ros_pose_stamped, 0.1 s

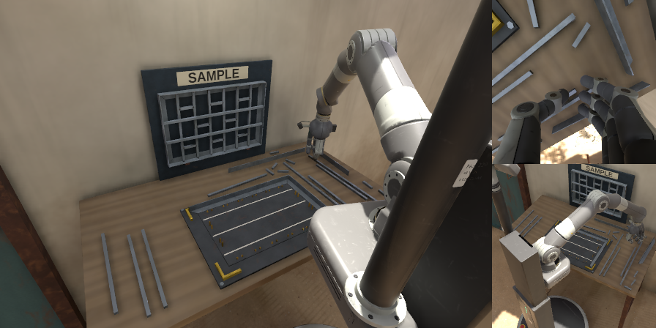R 739 -139 77, 7 -3 -100, 94 -33 8, 18, tips 0 -22 176, 30 20 178, 0 20 178, -30 19 178. Base. Camera -252 412 680, 83 -18 -53, -20 -98 3
pose: {position: {x: 0.7389, y: -0.1395, z: 0.0766}, orientation: {x: 0.814, y: 0.579, z: 0.023, w: 0.033}}
gripper: {position: 0.0177}
thumb: {thumb_x: 0.0000, thumb_y: -0.0215, thumb_z: 0.1755}
index: {index_x: 0.0303, index_y: 0.0195, index_z: 0.1784}
middle: {middle_x: 0.0000, middle_y: 0.0195, middle_z: 0.1782}
ring: {ring_x: -0.0303, ring_y: 0.0193, ring_z: 0.1780}
base: {forward: 0.0000, left: 0.0000, turn_left: 0.000}

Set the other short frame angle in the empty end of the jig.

pose: {position: {x: 0.7511, y: -0.1658, z: 0.0765}, orientation: {x: 0.885, y: 0.464, z: 0.018, w: 0.035}}
gripper: {position: 0.0179}
thumb: {thumb_x: 0.0000, thumb_y: -0.0217, thumb_z: 0.1755}
index: {index_x: 0.0303, index_y: 0.0196, index_z: 0.1783}
middle: {middle_x: 0.0000, middle_y: 0.0196, middle_z: 0.1781}
ring: {ring_x: -0.0303, ring_y: 0.0192, ring_z: 0.1779}
base: {forward: 0.0002, left: 0.0000, turn_left: 0.000}
